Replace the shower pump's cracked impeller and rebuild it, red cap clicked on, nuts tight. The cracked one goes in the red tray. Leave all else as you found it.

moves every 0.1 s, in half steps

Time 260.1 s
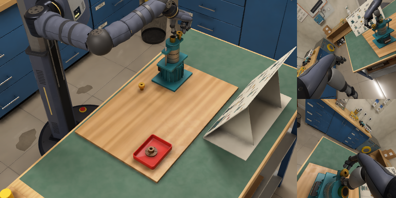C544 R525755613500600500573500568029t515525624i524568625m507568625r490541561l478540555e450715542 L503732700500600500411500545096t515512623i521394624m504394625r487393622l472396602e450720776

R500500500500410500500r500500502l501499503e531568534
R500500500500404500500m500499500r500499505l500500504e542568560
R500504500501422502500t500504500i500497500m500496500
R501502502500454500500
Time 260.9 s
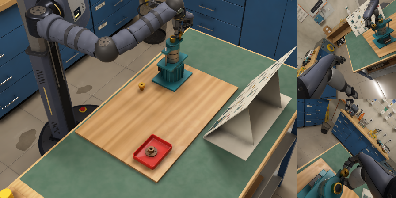C544 R525756612499600499550501587025t515525624i524565625m507565626r490540566l478539560e454725545 L503732700500600500411500545096t515512623i521394624m504394625r487393622l472396602e450721776

R500500500502594499500t501513497i499497499m499494498r500500497l501500497
R499500503499592498500t502517495i499493498m499492497
R499500503499592498500r500500497l501501497
R501500502500596500500i499493499m500492497r500500497l501500498
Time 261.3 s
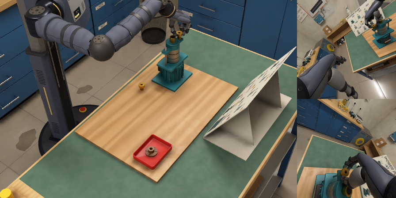C544 R525756612500600500594500534020t514529624i523564625m506564625r490540563l479539557e451720542 L503732700500600500411500545096t515512623i521394624m504394625r487393622l472396602e450721776

R501498502500604500500r500500497l500500498
R501498502497610499500i499493498r500500497l500500498
R501500502497612499500r500500497l500500498
R501500502498612501500e543478593
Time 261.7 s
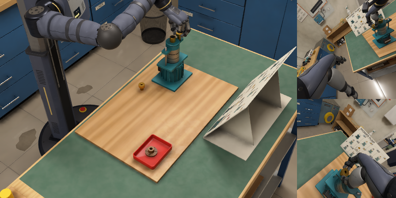C544 R525756612500600501590500456020t514529624i523564625m506563625r490540559l479540554e459715555 L503732700500600500411500545096t515512623i521394624m504394625r487393622l472396602e451721776

R499500503498610501500r500501498l500501498e536454601
R501500502496610502500e524432609
R501498502498610501500t502514497i499494499m500493498e521456611
R501498502498586501500t501506499i500498500m500497499
